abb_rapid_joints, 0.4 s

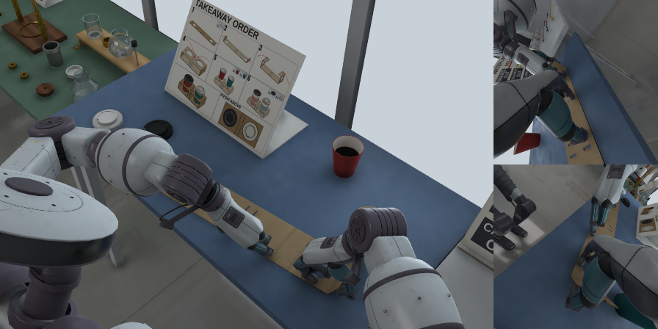R joints 106 66 -68 118 100 -78 -42, 600 -260 12, 1 -23 -97, -3 97 -23, 29, tips 24 24 133, 25 91 134, 8 54 93. L joints 102 37 -69 132 56 -73 -7, 588 -52 25, 43 7 -90, -4 100 6, 54, tips 22 -8 153, 21 -109 155, 8 -55 93. Torso joints 268. Base. Camera 9 -501 1067, 54 42 -73, 62 -79 0
T_ROB_R: MoveAbsJ [106.0,66.3,-68.0,118.3,100.0,-78.4,-42.3], vmax, fine, tool0;
T_ROB_R: g_MoveTo 28.6;
T_ROB_R: Set_thumb [23.9,23.5,133.1];
T_ROB_R: Set_index [24.8,91.2,134.5];
T_ROB_R: Set_middle [8.4,53.9,92.6];
T_ROB_L: MoveAbsJ [101.5,36.9,-68.6,132.2,55.9,-72.6,-7.3], vmax, fine, tool0;
T_ROB_L: g_MoveTo 53.9;
T_ROB_L: Set_thumb [21.7,-7.5,153.1];
T_ROB_L: Set_index [21.3,-109.0,154.6];
T_ROB_L: Set_middle [8.4,-54.6,92.7];
Set_torso [268.1];
Set_base [0.0,0.0,0.0];

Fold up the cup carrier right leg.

T_ROB_R: MoveAbsJ [106.2,62.9,-68.3,119.0,97.8,-79.1,-38.0], vmax, fine, tool0;
T_ROB_R: g_MoveTo 28.7;
T_ROB_R: Set_thumb [23.5,24.0,133.8];
T_ROB_R: Set_index [23.7,93.2,135.5];
T_ROB_R: Set_middle [8.4,54.5,93.5];
T_ROB_L: MoveAbsJ [101.9,36.3,-69.5,131.4,56.0,-73.9,-7.5], vmax, fine, tool0;
T_ROB_L: g_MoveTo 54.0;
T_ROB_L: Set_thumb [21.7,-8.0,153.1];
T_ROB_L: Set_index [24.3,-108.0,154.9];
T_ROB_L: Set_middle [8.4,-54.6,92.6];
Set_base [0.0,0.1,0.0];
